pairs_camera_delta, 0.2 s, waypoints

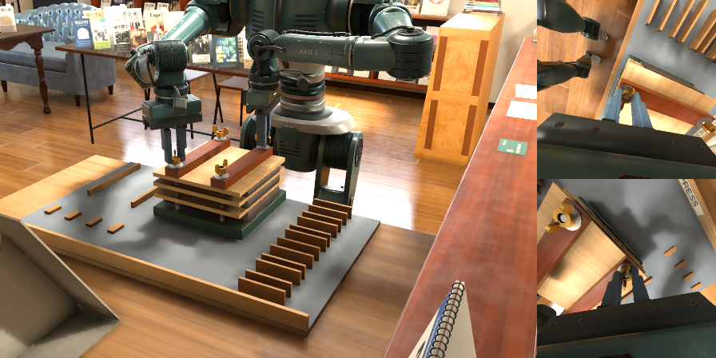R -195 -48 1155, -2 91 42, -84 21 -50, 18. L -12 -92 1257, -2 91 41, -28 39 -87, 18. Base. Camera 603, 2 -91 -42

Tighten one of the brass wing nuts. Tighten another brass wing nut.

R: position x=+0 y=+0 z=-1 rotation rx=+0.4 ry=-21.9 rz=-10.0 grip=+32 | L: position x=+1 y=-1 z=+1 rotation rx=+0.4 ry=-21.7 rz=-9.9 grip=+32 | base forward=+0 left=+0 turn_left=+0.0
